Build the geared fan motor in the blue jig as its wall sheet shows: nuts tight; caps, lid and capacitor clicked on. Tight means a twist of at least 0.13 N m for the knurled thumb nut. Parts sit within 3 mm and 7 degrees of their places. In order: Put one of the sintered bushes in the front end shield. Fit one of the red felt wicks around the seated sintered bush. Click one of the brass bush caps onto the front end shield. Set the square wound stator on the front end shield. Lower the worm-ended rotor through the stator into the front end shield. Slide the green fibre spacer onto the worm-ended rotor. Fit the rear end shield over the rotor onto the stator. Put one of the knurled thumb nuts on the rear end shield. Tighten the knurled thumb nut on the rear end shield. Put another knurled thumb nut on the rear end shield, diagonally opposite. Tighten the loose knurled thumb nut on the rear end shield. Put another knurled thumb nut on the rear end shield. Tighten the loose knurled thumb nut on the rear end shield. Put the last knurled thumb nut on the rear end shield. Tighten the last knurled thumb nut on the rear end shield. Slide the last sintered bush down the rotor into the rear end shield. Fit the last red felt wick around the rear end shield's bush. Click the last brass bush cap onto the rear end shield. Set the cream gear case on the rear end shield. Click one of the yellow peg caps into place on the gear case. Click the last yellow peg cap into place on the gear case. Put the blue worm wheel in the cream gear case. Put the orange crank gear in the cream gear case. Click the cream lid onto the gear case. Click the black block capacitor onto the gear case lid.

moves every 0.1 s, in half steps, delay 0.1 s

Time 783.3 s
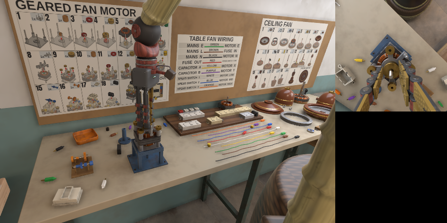C524 R486567391500600500464500407033e545426340

R503508497
hold
hold
R503500497
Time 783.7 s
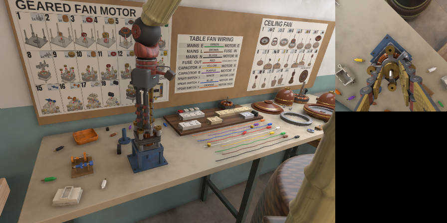C524 R486567391500600500464500407033e545427340

R503492497
R504490495
hold
hold
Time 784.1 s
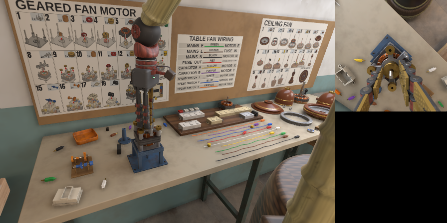C524 R486567391500600500464500407033e545427339

R503492497
R503496497500500500510
R503496497500500500506
hold
hold
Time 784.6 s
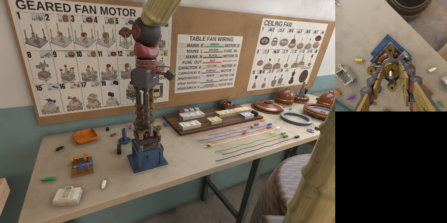C524 R486567391500600501464501407033e545426339

hold
hold
hold
hold
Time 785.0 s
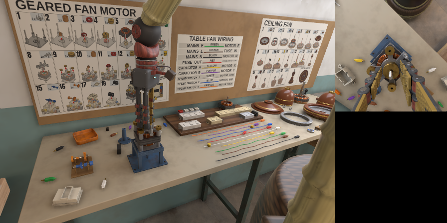C524 R486567391500600500464500407040e545426339

hold
hold
R504494499
hold
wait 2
